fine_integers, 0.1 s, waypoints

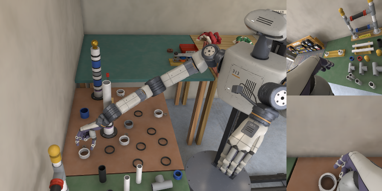R 761 -408 56, 41 22 -88, 49 -87 1, 41, tips 15 9 124, 15 85 126, 6 44 74, -10 40 66, -21 39 59. L 589 209 416, 0 0 -100, -100 0 0, 96, tips 15 12 123, 21 -106 124, 4 -106 125, -13 -107 122, -28 -104 102. Camera 1148 368 1015, -56 -56 -61, -73 68 5
76101,-40849,5573,-28476,-7483,-7149,4067,1515,866,12413,1515,8496,12555,607,4372,7405,-965,3988,6608,-2121,3912,5938,58894,20892,41587,22214,-22199,-10,9600,1509,1200,12309,2107,-10565,12423,401,-10619,12530,-1251,-10690,12154,-2811,-10438,10221

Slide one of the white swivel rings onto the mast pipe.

76012,-40897,5343,-28485,-7450,-7190,4063,1526,837,12413,1517,8513,12555,609,4377,7367,-970,3988,6620,-2099,3914,5943,58877,20924,41566,22211,-22199,-6,9600,1509,1200,12309,2107,-10565,12423,401,-10619,12530,-1251,-10690,12154,-2811,-10438,10221
